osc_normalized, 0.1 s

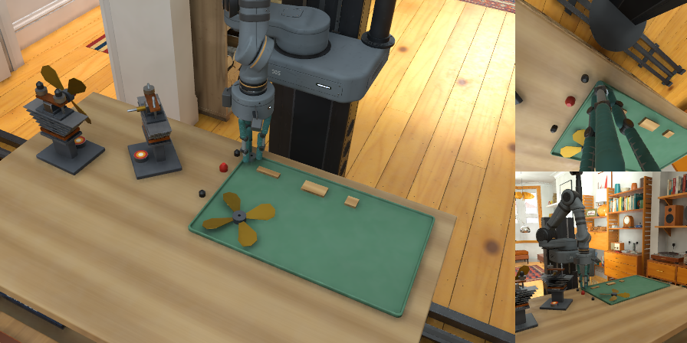R 310 -13 28, -1 0 -100, -97 25 1, 25. Base. Camera 1233 449 899, -67 -32 -67, -45 89 3

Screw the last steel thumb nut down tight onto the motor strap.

[0.001, 0.001, 0.020, 0.000, 0.000, 0.000, 0.69, 0.000, 0.000, 0.000]
